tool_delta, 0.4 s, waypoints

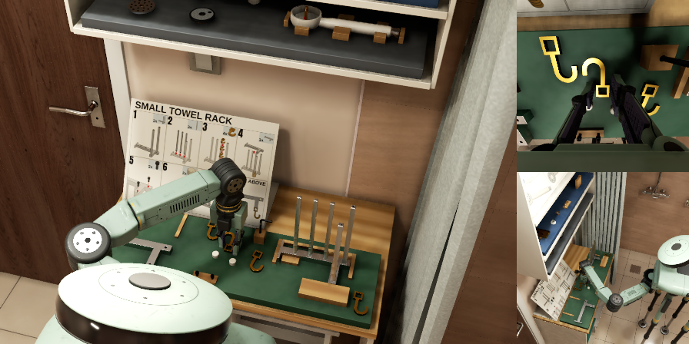R -58 1330 1113, 0 100 0, 96 0 -28, 28. Base. Camera 1375, 1 69 72, 100 -1 0

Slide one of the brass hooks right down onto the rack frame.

R500500500500500500487 B500500500
